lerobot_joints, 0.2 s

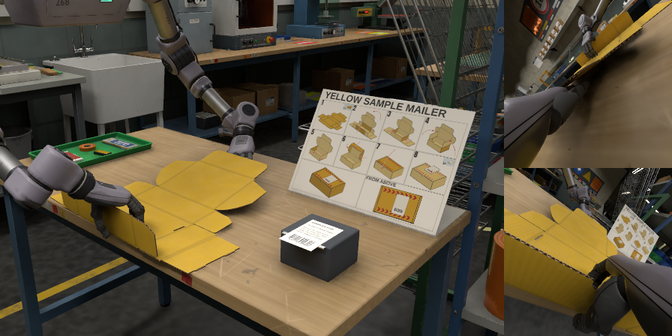R joints -8 12 84 -121 71 88, 342 -133 812, 3 14 -99, 23 96 14, 50, tips 15 15 125, 23 79 124, 5 79 124, -14 79 121, -35 80 109. L joints -25 32 73 -73 50 60, 286 326 783, 22 -16 -96, -47 84 -25, 29, tips 56 -104 74, 30 -143 97, 5 -153 102, -20 -145 97, -44 -122 86. Torso joints 567. Base. Camera 1286 -744 1342, -62 71 -33, 75 66 0
{"right_j1.pos": -8.3, "right_j2.pos": 11.6, "right_j3.pos": 83.7, "right_j4.pos": -121.2, "right_j5.pos": 71.3, "right_j6.pos": 88.3, "right_grip.pos": 52, "right_thumb_x.pos": 15.1, "right_thumb_y.pos": 14.8, "right_thumb_z.pos": 124.7, "right_index_x.pos": 23.5, "right_index_y.pos": 79.5, "right_index_z.pos": 124.5, "right_middle_x.pos": 5.0, "right_middle_y.pos": 79.3, "right_middle_z.pos": 124.0, "right_ring_x.pos": -13.7, "right_ring_y.pos": 79.1, "right_ring_z.pos": 121.5, "right_little_x.pos": -35.0, "right_little_y.pos": 79.9, "right_little_z.pos": 109.4, "left_j1.pos": -24.5, "left_j2.pos": 32.1, "left_j3.pos": 73.0, "left_j4.pos": -73.1, "left_j5.pos": 50.2, "left_j6.pos": 59.7, "left_grip.pos": 31, "left_thumb_x.pos": 55.7, "left_thumb_y.pos": -104.0, "left_thumb_z.pos": 74.3, "left_index_x.pos": 30.3, "left_index_y.pos": -143.4, "left_index_z.pos": 96.9, "left_middle_x.pos": 5.0, "left_middle_y.pos": -153.4, "left_middle_z.pos": 102.1, "left_ring_x.pos": -20.1, "left_ring_y.pos": -144.9, "left_ring_z.pos": 97.3, "left_little_x.pos": -44.2, "left_little_y.pos": -121.7, "left_little_z.pos": 85.6, "t1.pos": 566.9, "forward.pos": 0.0, "left.pos": 0.0, "turn_left.pos": 0.0}

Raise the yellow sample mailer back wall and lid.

{"right_j1.pos": -8.4, "right_j2.pos": 11.7, "right_j3.pos": 81.6, "right_j4.pos": -119.7, "right_j5.pos": 70.0, "right_j6.pos": 86.1, "right_grip.pos": 53, "right_thumb_x.pos": 14.9, "right_thumb_y.pos": 14.4, "right_thumb_z.pos": 124.7, "right_index_x.pos": 23.3, "right_index_y.pos": 82.5, "right_index_z.pos": 125.1, "right_middle_x.pos": 5.0, "right_middle_y.pos": 79.2, "right_middle_z.pos": 125.2, "right_ring_x.pos": -13.3, "right_ring_y.pos": 78.7, "right_ring_z.pos": 121.5, "right_little_x.pos": -35.0, "right_little_y.pos": 79.4, "right_little_z.pos": 109.4, "left_j1.pos": -24.4, "left_j2.pos": 32.3, "left_j3.pos": 72.4, "left_j4.pos": -72.1, "left_j5.pos": 50.6, "left_j6.pos": 59.2, "left_grip.pos": 30, "left_thumb_x.pos": 55.8, "left_thumb_y.pos": -104.3, "left_thumb_z.pos": 74.5, "left_index_x.pos": 30.6, "left_index_y.pos": -142.7, "left_index_z.pos": 97.5, "left_middle_x.pos": 5.0, "left_middle_y.pos": -153.3, "left_middle_z.pos": 102.2, "left_ring_x.pos": -20.0, "left_ring_y.pos": -144.9, "left_ring_z.pos": 97.4, "left_little_x.pos": -44.2, "left_little_y.pos": -121.6, "left_little_z.pos": 85.7, "t1.pos": 566.3, "forward.pos": 0.1, "left.pos": 0.1, "turn_left.pos": 0.0}
